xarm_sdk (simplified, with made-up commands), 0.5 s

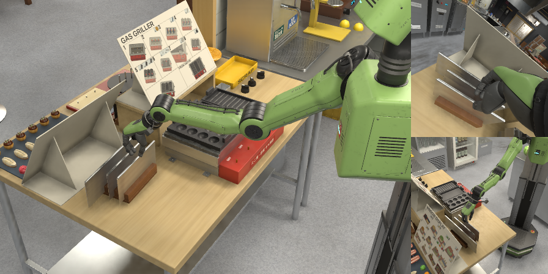R 704 -311 972, 0 0 -100, 93 -36 0, 15, tips 15 32 125, 24 61 126, 6 62 125, -10 40 66. Base. Camera 346 961 2008, 8 -80 -60, -99 -10 0
arm.set_servo_cartesian([704.0, -311.3, 972.2, -179.9, -0.2, 68.8])
arm.set_gripper_position(131)
arm.move_thumb(15.1, 31.8, 124.7)
arm.move_index(23.5, 61.4, 125.6)
arm.move_middle(6.2, 61.8, 125.4)
arm.move_ring(-10.0, 40.2, 65.8)
base.move(0.0, 0.0, 0.0)

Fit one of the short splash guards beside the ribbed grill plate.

arm.set_servo_cartesian([704.2, -309.9, 934.1, -180.0, -1.0, 68.4])
arm.set_gripper_position(27)
arm.move_thumb(15.1, 38.8, 124.7)
arm.move_index(23.5, 55.4, 125.6)
arm.move_middle(6.3, 56.8, 125.4)
arm.move_ring(-10.0, 40.2, 65.9)
